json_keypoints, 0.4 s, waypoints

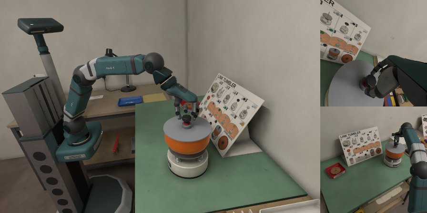R 638 -297 237, 0 0 -100, 88 -48 0, 24, tips 11 19 125, 19 72 125, 7 44 70. Camera 519 -873 575, 3 90 -44, 99 -7 -8
{"arm": {"points": [637.8, -297.0, 357.0, 618.8, -286.7, 236.9, 657.4, -307.7, 237.0], "thumb": [10.5, 19.2, 124.6], "index": [19.2, 72.1, 125.3], "middle": [6.7, 44.3, 69.9]}}

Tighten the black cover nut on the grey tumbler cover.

{"arm": {"points": [637.6, -297.4, 356.8, 627.8, -292.0, 236.8, 648.0, -303.0, 236.8], "thumb": [0.8, 35.3, 123.9], "index": [30.5, 56.4, 124.0], "middle": [6.7, 44.3, 69.2]}}
